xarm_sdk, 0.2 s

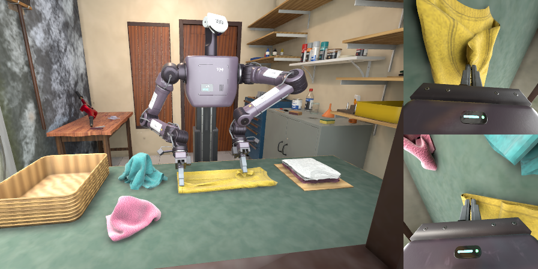R 473 -196 27, 61 -1 -79, -79 1 -61, 3. L 413 98 39, 61 -1 -80, 80 0 61, 3. Base. Camera 1250 -227 453, -95 14 -27, 15 99 0
right.set_servo_cartesian([472.6, -195.9, 27.3, -142.3, 0.0, -90.5])
right.set_gripper_position(22)
left.set_servo_cartesian([413.1, 98.4, 39.3, 142.7, 0.2, 89.6])
left.set_gripper_position(21)
base.move(0.0, 0.0, 0.0)

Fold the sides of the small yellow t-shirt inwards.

right.set_servo_cartesian([472.6, -195.9, 27.2, -142.2, 0.0, -90.5])
right.set_gripper_position(8)
left.set_servo_cartesian([411.4, 98.0, 34.2, 142.1, 0.5, 89.6])
left.set_gripper_position(3)
base.move(0.1, -0.1, 0.0)
